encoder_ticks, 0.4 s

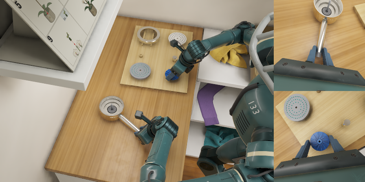R joints 29 57 -39 131 -138 96 67, 409 -270 48, 39 -11 -91, -26 -97 1, 64. L joints 87 32 -113 117 -141 58 80, 460 45 21, 52 -25 -81, -43 -90 0, 22. Torso joints 394. Base. Camera 283 620 1077, 19 -58 -80, -95 -31 0
2381,2695,1605,3539,475,3145,2816,64,3041,2409,766,3380,441,2707,2961,22,394,0,0,2048

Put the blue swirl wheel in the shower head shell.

2466,2640,1600,3521,513,3207,2775,54,3041,2408,765,3380,441,2708,2960,0,394,0,0,2048
